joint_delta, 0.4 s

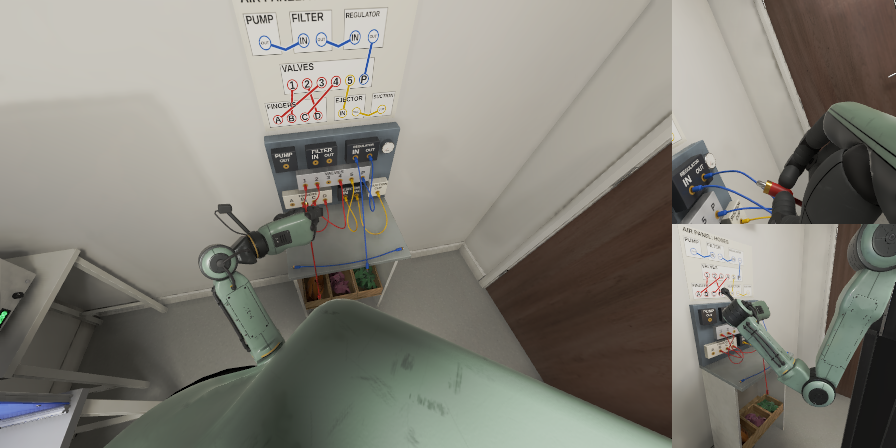R joints 31 8 128 -81 -96 104, 309 -428 1140, 12 -89 -44, -93 -26 27, 0, tips 21 42 129, 24 66 132, 8 54 75, -14 52 67. Torso joints 652. Base. Head -65 52. Camera 61 -68 1625, 26 -56 -79, -91 -42 0

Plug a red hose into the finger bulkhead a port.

R527447427617560573501t502516492i503485490m500499501r500500500 B500500500 E501500
